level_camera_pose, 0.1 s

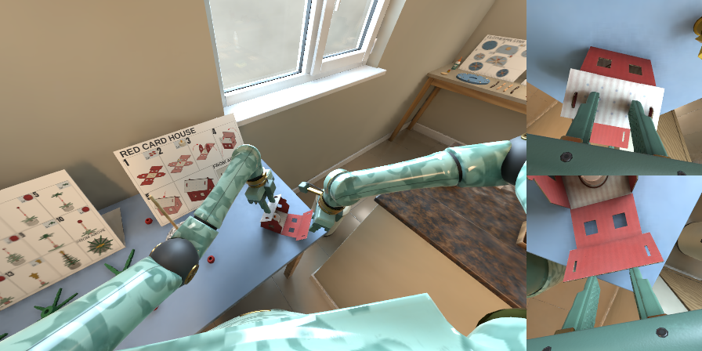R 172 548 271, -12 99 4, 37 1 93, 36. L 22 528 329, 32 94 -12, 37 -1 93, 36. Base. Camera 625, 0 75 66, 100 0 0
R543637318488599504537501593036 L506632332532594488537499593036 B500500500

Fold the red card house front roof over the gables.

R536633320476597508536501593036
